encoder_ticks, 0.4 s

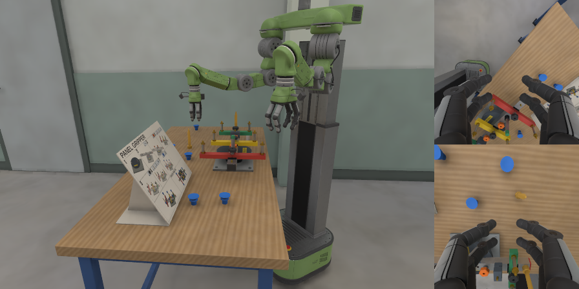R joints 7 1 69 40 123 145 -122, 551 -249 205, -1 1 -100, -53 -85 0, 34, tips 18 -25 147, 18 25 147, -18 25 146, -18 -25 147. L joints 27 -1 94 23 114 156 -89, 490 400 295, 0 -1 -100, 100 7 0, 51, tips 18 33 147, 18 -33 147, -18 -34 146, -18 34 147. Torso joints 836. Base. Camera 1156 1146 572, -44 -83 -33, -88 47 -2
2122,2065,2837,2502,3447,3692,665,34,18,-25,147,18,25,147,-18,25,146,-18,-25,147,2351,2037,3112,2313,3343,3820,1036,51,18,33,147,18,-33,147,-18,-34,146,-18,34,147,836,0,0,2048

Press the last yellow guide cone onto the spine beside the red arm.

2201,2126,2706,2526,3520,3591,746,34,18,-25,147,18,25,146,-18,25,146,-18,-25,147,2351,2037,3113,2312,3342,3820,1035,51,18,34,147,18,-34,147,-18,-34,147,-18,33,147,836,0,0,2048
